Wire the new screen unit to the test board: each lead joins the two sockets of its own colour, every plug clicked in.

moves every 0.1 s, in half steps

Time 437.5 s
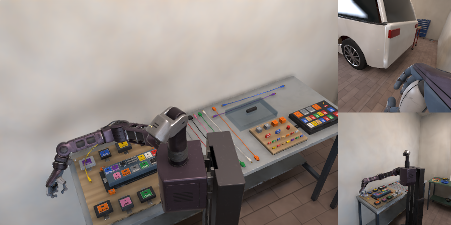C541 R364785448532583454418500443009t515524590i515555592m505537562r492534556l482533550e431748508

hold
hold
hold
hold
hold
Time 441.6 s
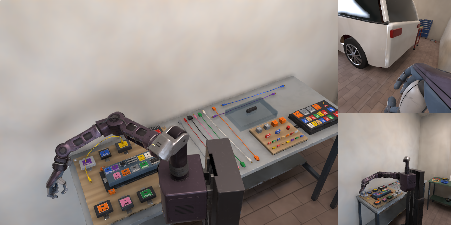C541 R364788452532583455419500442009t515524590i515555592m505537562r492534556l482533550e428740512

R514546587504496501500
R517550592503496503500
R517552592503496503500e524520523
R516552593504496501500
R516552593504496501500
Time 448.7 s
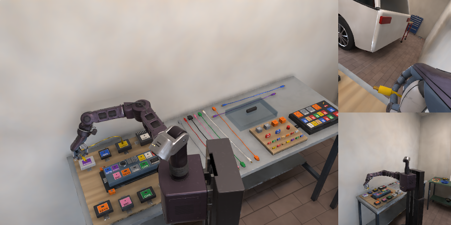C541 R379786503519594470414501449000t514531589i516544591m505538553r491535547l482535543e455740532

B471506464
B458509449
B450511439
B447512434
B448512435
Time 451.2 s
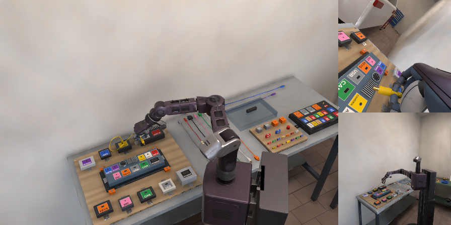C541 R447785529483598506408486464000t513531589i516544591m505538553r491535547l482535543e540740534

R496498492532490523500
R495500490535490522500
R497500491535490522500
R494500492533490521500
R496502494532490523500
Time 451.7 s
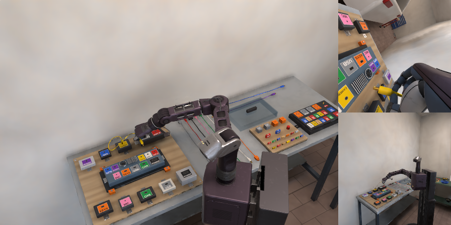C541 R446784529466590528413482453000t513531589i516544591m505538553r491535547l482535543e545740534

R496502492532490523500
R496502492533490521500
R494500492535490522500
R494502494535490522500
R494502494534490524500
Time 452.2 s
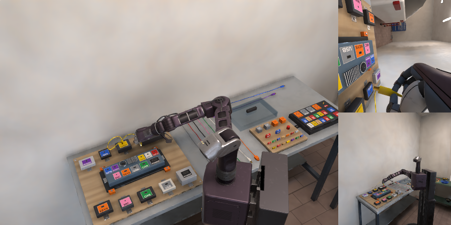C541 R444784528446568549422481440000t513531589i516544591m505538553r491535547l482535543e548741533

R496506494534490524500
R496520494533490521500
R494534494532490519500
R496552494521494513500
R497560495510496507500
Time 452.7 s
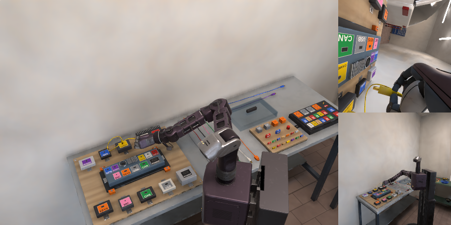C541 R442791528433547558429485431000t513531589i516544591m505538553r491535547l482535543e547745533

R499544497
hold
hold
hold
hold
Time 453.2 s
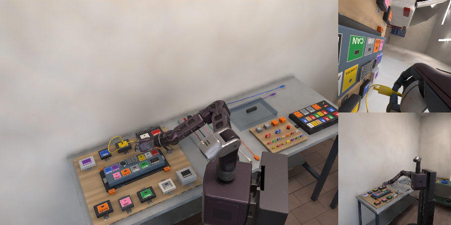C541 R442795528433546558430485430000t513531589i516544591m505538553r491535547l482535543e545747533

hold
R498500499
hold
hold
hold
R499520496503502503500
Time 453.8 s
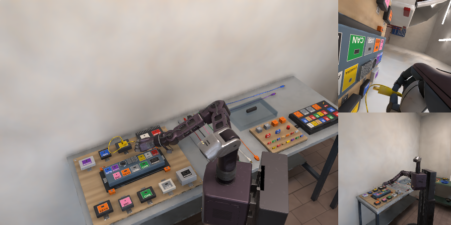C541 R442795528433546558430485430000t513531589i516544591m505538553r491535547l482535543e545747533

R499538496504502506500
R500550494506502506500e482522498
R499546496506500506500e480518498
R500530494
R499512496501500503500
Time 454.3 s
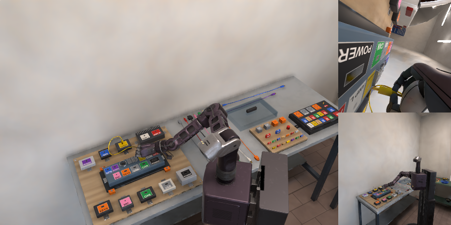C541 R442804527431540560430485430000t513531589i516544591m505538553r491535547l482535543e542752533

hold
hold
R500504500
R501506503
R501510503
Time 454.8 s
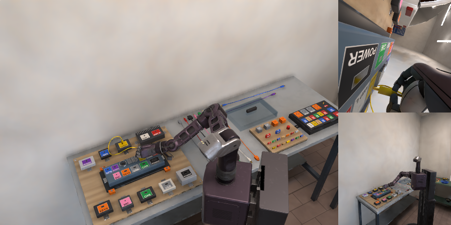C541 R442805528431540560430484431000t513531589i516544591m505538553r491535547l482535543e541752533

R500510500
R503510499
R504510499
R506508500
hold
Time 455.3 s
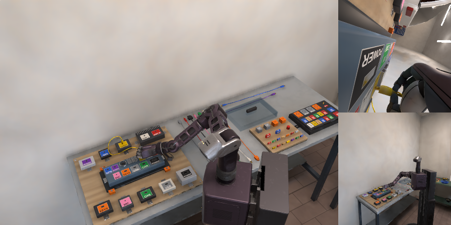C541 R442806528431540561430484430000t513531589i516545591m505538553r491535547l482535543e541753533

hold
hold
R502514501497500501500
R504520501496500505500
R502524501496500505500
R500524500
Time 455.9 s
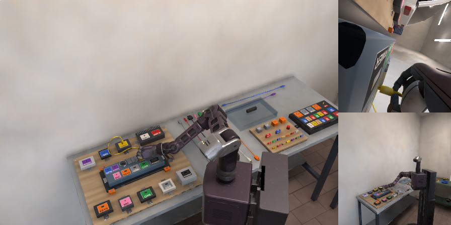C541 R443807528430538560430480431000t512532589i516545592m505538553r491535547l482535543e541754532

R500522500
hold
hold
R498506499r500501500
R498500499t504506498i501493495m500500502r500500501l500500501
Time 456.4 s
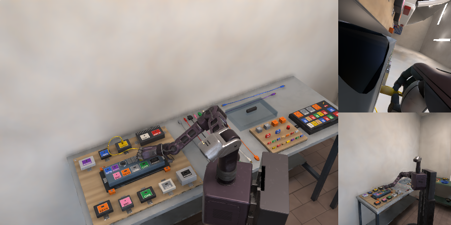C541 R443808528430539560430480431000t512532588i516545592m505538553r491536547l482535543e541754532

R498500499t503500501i500501499m500499506r500499503l500499503
Rt502495502i499506500m500500506r500498507l501498506
Rt502494502i499507500m500500505r500499504l500499504
Rt502495502i499506501m500500504r500500502
Rt501497501i499503500r500500502l500500501
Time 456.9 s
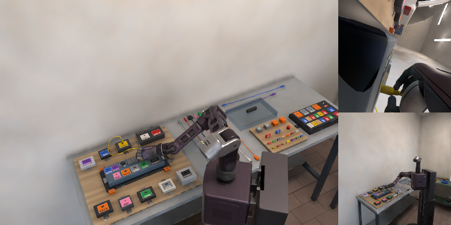C541 R442808528430539560430480431006t515526590i515552592m505537560r491534553l482533548e541754532

Ri499500500
Rt500501500i500499500l501500501
R507494492r500500502l501500501
R519486481r500500501l500500501
R528474473l500500501
R528462473
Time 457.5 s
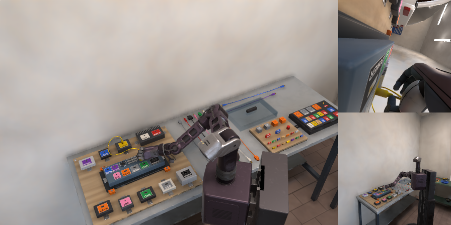C541 R445806525430539560430480431006t515527591i515552592m505537562r492534555l482533550e543752533

R519444481
R509424490
R503416497
R501424498
R499448497
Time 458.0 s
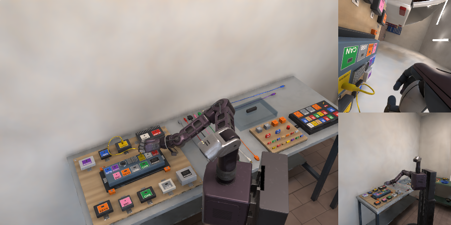C541 R448789523430539560430481431005t515527591i515552592m505537562r492534555l482533550e551744533

R499474497
hold
R499500497
hold
R499500497
R499492497e500492500
R499476497e500476500
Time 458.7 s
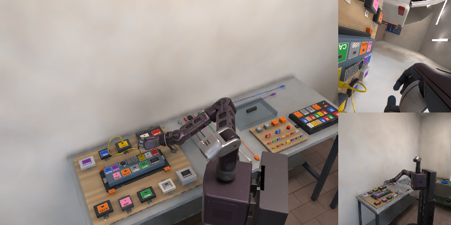C541 R448785523430539560430481431005t515527591i515552592m505537562r492534555l482533550e552743533

R501458498e500460500
R501446498e503450499
R499442497e503448499
R499444497e502450501
R499454497e500454500
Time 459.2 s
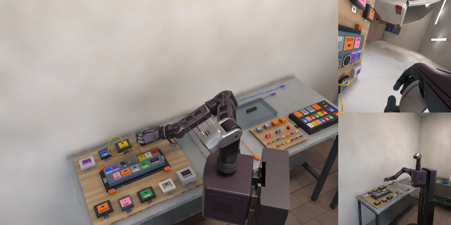C541 R448772523430539560430481431005t515527591i515552592m505537562r492534555l482533550e553732533

R501456498e500454500
R501464498e497456501
R501476498e496464501
R499490497
hold
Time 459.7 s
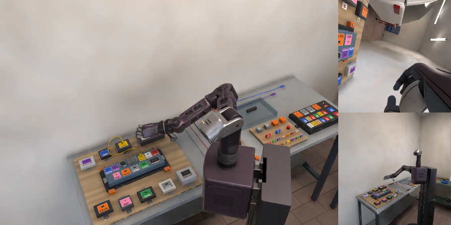C541 R448765523430539560430481431005t515527591i515552592m505537562r492534555l482533550e552723533

hold
hold
hold
hold
B501496495
B502489486
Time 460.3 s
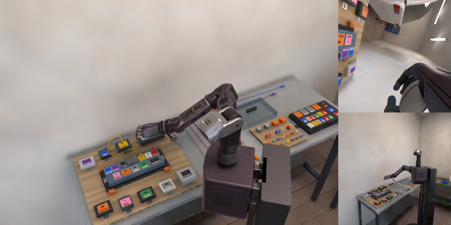C541 R449765524430539560430481431005t515527591i515552592m505537562r492534555l482533550e553723533

B503481475
B503473465
B503466457
B504460449
B504455441
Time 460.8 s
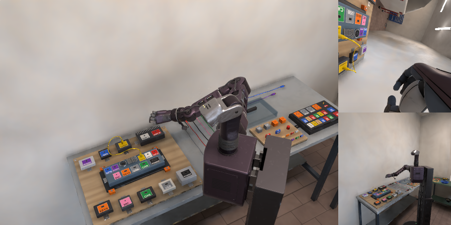C541 R464765548438539568422481440005t515527591i515552592m505537562r492534555l482533550e572723546

B504450434
B505446429
B505443426
B504441423
B504441423
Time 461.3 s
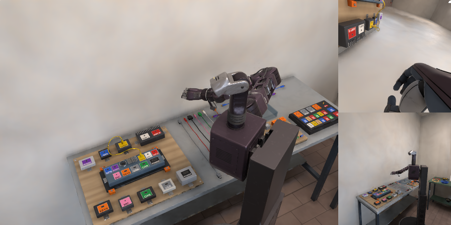C541 R515765597460539583408481465005t515527591i515552592m505537562r492534555l482533550e614723563

B505442424
B505443426
B504445428
B504448433
B504452438
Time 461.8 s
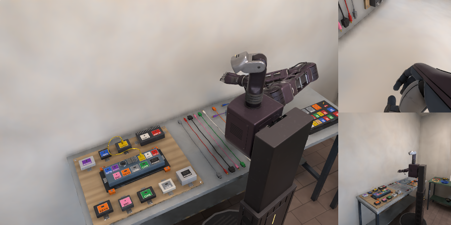C541 R574765627484539591402481491005t515527591i515552592m505537562r492534555l482533550e660723568

B504458445
B504465453
B503472463
B502479473
B502486482
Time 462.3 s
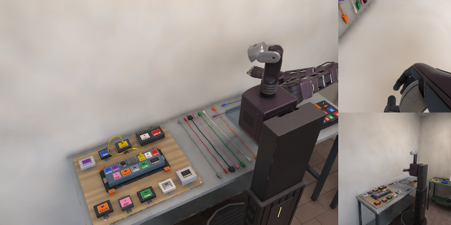C541 R612765637499539592402480507005t515527591i515552592m505537562r492534555l482533550e687723565

hold
hold
hold
hold
hold
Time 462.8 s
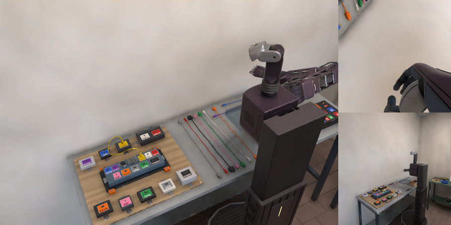C541 R614765638500539592402481508005t515527591i515552592m505537562r492534555l482533550e689723565

hold
hold
hold
R497504497495500503500
R494514494484504510500
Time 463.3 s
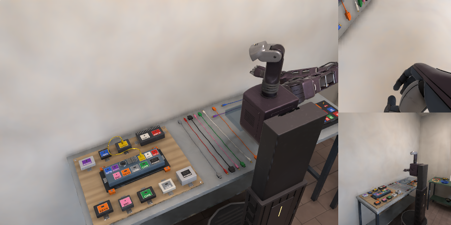C541 R615765638500540592402480508005t515527591i515552592m505537562r492534555l482533550e689723565

R488526486467508523500
R480540477449512534500
R473548466431518545500
R465554453416524553500
R460552443408528557500e490502518
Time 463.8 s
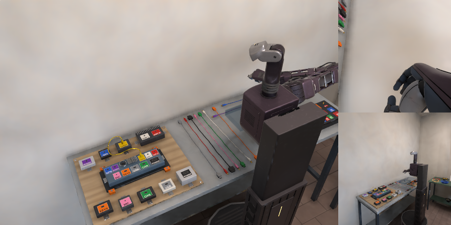C541 R610776631491576565414461534005t515527591i515552592m505537562r492534555l482533550e688724567

R458546436402532557500e487494521
R458536434401536554500e486488523
R460528435404538549500e487490521
R464518442413536543500e490490518
R470510450424532534500e491490514
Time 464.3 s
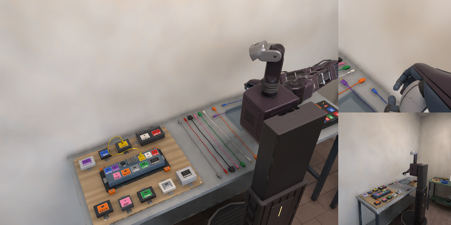C541 R599785614461592501449477583005t515527591i515552592m505537562r492534555l482533550e685722572

R477504461440526525500e494490511
R485502474457520516500e496492507
R492502487479510508500
R496502494493504502500
hold
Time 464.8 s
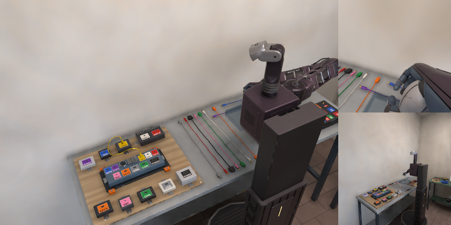C541 R596785607448583480463500593005t515527591i515552592m505537562r492534555l482533550e684721573

R498500499500500500500
hold
R497502501t500498500i500502500
R488512519
R478524541
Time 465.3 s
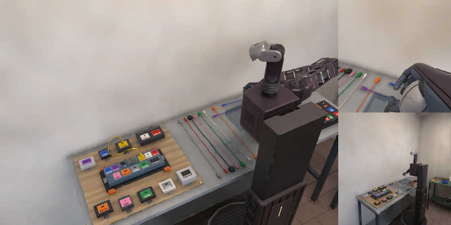C541 R595786608448583480463500593007t515525591i515554592m505537562r492534555l482533550e683721574

R466538565
R461546582
R457548587
R457548589
R457552589
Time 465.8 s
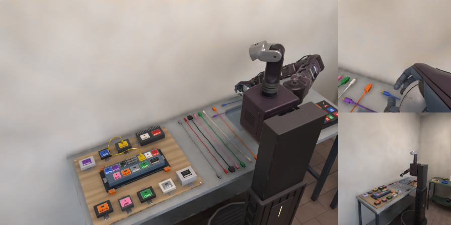C541 R586796627448583479463500593008t515525591i515554592m505537562r492534555l482533550e667724589

R460556586
R468570567
R477582545
R489586522
R498572508
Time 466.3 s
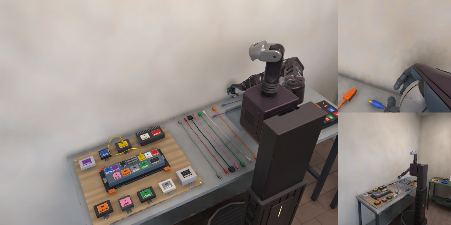C541 R579813642448583479463500593008t515525591i515554592m505537562r492534555l482533550e648734597

R502546501
R501520498
hold
hold
hold
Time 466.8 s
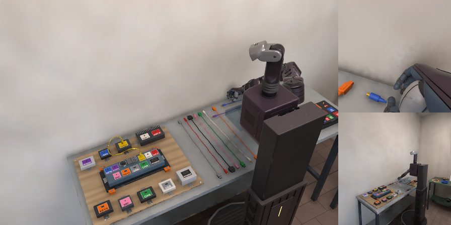C541 R579819642448583480463500593008t515525591i515554592m505537562r492534555l482533550e646739596

hold
hold
hold
R499500497
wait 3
R489518496
R477534495
R471542493
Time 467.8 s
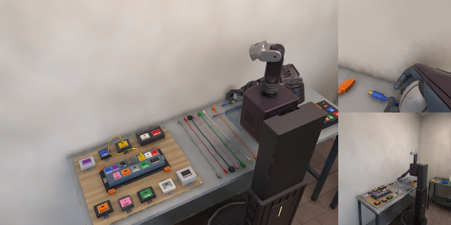C541 R577823641448583479463500593008t515525591i515554592m505537562r492534555l482533550e644742595

R473536491
R480528491
R485522493
hold
hold
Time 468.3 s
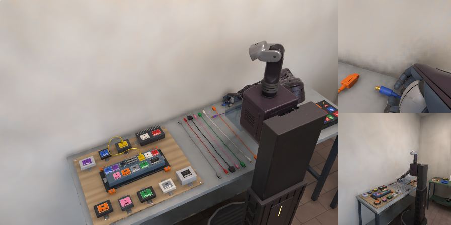C541 R573829640448583480463500593008t515525591i515554592m505537562r492534555l482533550e640748594

hold
Rt499505500i500495500
hold
Ri501495500
R498502499i501495500
